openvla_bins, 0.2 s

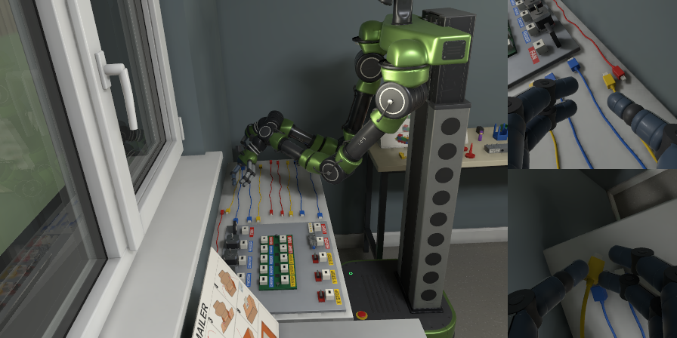R -20 -88 2022, -19 66 72, 92 38 -11, 12, tips 0 -12 146, 12 23 147, -12 11 144. L -59 53 1691, -28 84 -47, -78 8 62, 26, tips 0 22 145, 12 -21 146, -12 -21 146. Base. Camera 877, -8 -90 -44

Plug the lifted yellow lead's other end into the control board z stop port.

130 120 121 105 148 158 0 128 128 128 128 128 128 128 128 128 120 132 137 121 126 119 53 128 128 128 128 128 128 128 128 128 128 128 128
